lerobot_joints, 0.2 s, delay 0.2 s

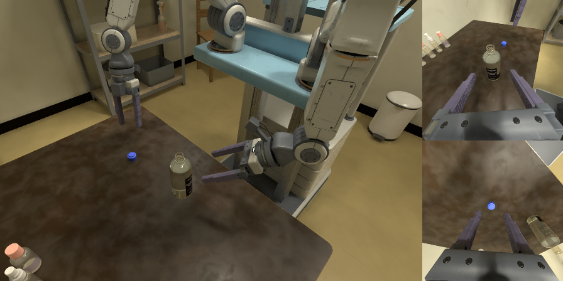R joints 10 37 118 36 21 -71, 696 -206 128, 16 19 -97, -47 88 9, 52. L joints 22 46 134 96 56 0, 652 120 147, 40 -73 -56, -88 -48 1, 80. Torso joints 723. Camera 952 392 604, -54 -50 -67, -70 71 3
{"right_j1.pos": 10.0, "right_j2.pos": 37.2, "right_j3.pos": 117.9, "right_j4.pos": 35.8, "right_j5.pos": 21.1, "right_j6.pos": -70.7, "right_grip.pos": 65, "left_j1.pos": 22.1, "left_j2.pos": 46.3, "left_j3.pos": 133.8, "left_j4.pos": 96.4, "left_j5.pos": 56.2, "left_j6.pos": 0.4, "left_grip.pos": 100, "t1.pos": 722.9}

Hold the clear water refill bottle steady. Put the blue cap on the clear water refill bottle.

{"right_j1.pos": 0.0, "right_j2.pos": 50.6, "right_j3.pos": 100.2, "right_j4.pos": 0.7, "right_j5.pos": 29.2, "right_j6.pos": -60.5, "right_grip.pos": 65, "left_j1.pos": 16.7, "left_j2.pos": 50.9, "left_j3.pos": 131.5, "left_j4.pos": 104.0, "left_j5.pos": 54.8, "left_j6.pos": -2.8, "left_grip.pos": 100, "t1.pos": 722.9}
